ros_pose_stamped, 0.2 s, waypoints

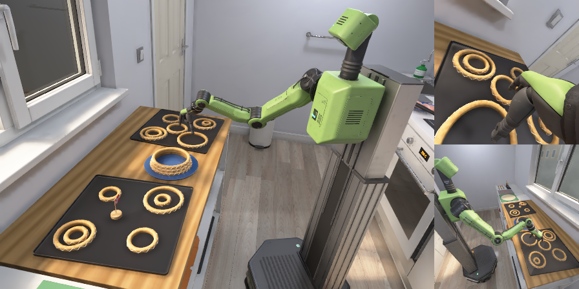R 576 -472 52, 1 -2 -100, 53 -85 2, 68, tips 15 -9 124, 15 104 124, 6 43 74, -10 40 66. Base. Camera 691 932 758, -18 -85 -49, -98 16 7
pose: {position: {x: 0.5761, y: -0.4716, z: 0.0524}, orientation: {x: 0.962, y: 0.274, z: 0.002, w: 0.010}}
gripper: {position: 0.0679}
thumb: {thumb_x: 0.0150, thumb_y: -0.0094, thumb_z: 0.1238}
index: {index_x: 0.0152, index_y: 0.1036, index_z: 0.1241}
middle: {middle_x: 0.0063, middle_y: 0.0433, middle_z: 0.0740}
ring: {ring_x: -0.0096, ring_y: 0.0405, ring_z: 0.0661}
base: {forward: 0.0000, left: 0.0000, turn_left: 0.000}

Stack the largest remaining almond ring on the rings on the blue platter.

pose: {position: {x: 0.5544, y: -0.4332, z: 0.0492}, orientation: {x: 0.958, y: 0.288, z: 0.000, w: 0.013}}
gripper: {position: 0.0712}
thumb: {thumb_x: 0.0151, thumb_y: -0.0126, thumb_z: 0.1227}
index: {index_x: 0.0152, index_y: 0.1059, index_z: 0.1242}
middle: {middle_x: 0.0054, middle_y: 0.0433, middle_z: 0.0741}
ring: {ring_x: -0.0096, ring_y: 0.0405, ring_z: 0.0662}
base: {forward: 0.0002, left: 0.0000, turn_left: 0.001}
